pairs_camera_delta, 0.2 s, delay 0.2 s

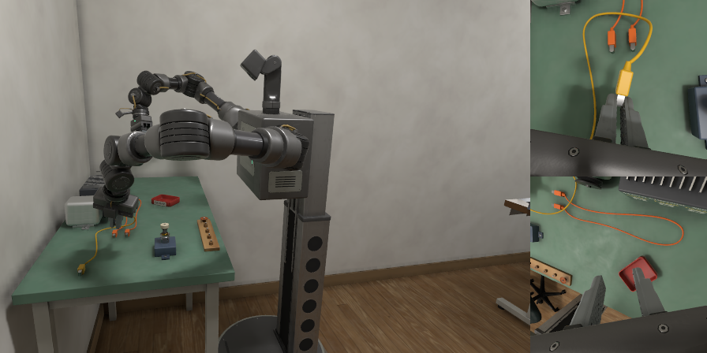R -515 -125 1442, 7 99 -10, -67 12 73, 35. L -450 142 1040, -29 72 64, 95 28 12, 7. Base. Camera 1362, 5 -97 -25

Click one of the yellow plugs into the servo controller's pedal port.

R: position x=+20 y=+63 z=-79 rotation rx=-5.3 ry=+0.4 rz=-10.6 | L: position x=+2 y=-34 z=+94 rotation rx=+6.5 ry=+8.8 rz=+14.9 grip=-7 | base forward=+0 left=+0 turn_left=+0.0
